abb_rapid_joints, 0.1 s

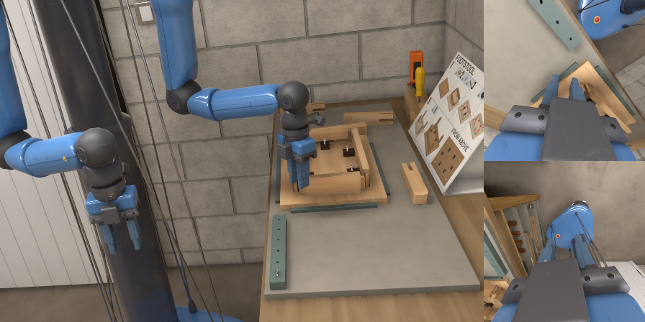R joints -20 -18 124 0 -106 50, 305 -134 167, 0 0 -100, -50 -87 0, 40. L joints 24 -13 113 0 -101 -118, 327 326 129, -2 0 -100, -100 7 2, 25. Torso joints 831. Base. Camera 1193 -375 753, -76 47 -44, 58 80 -13
T_ROB_R: MoveAbsJ [-20.0,-18.0,123.9,-0.1,-105.6,49.9], vmax, fine, tool0;
T_ROB_R: g_MoveTo 39.9;
T_ROB_L: MoveAbsJ [23.8,-12.7,112.6,-0.3,-101.3,-118.0], vmax, fine, tool0;
T_ROB_L: g_MoveTo 24.8;
Set_torso [831.4];
Set_base [0.0,0.0,0.0];

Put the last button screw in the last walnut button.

T_ROB_R: MoveAbsJ [-19.9,-18.0,123.8,-0.1,-105.6,49.8], vmax, fine, tool0;
T_ROB_L: MoveAbsJ [12.0,-9.7,109.9,0.4,-101.2,-117.1], vmax, fine, tool0;
Set_base [0.0,0.1,0.0];
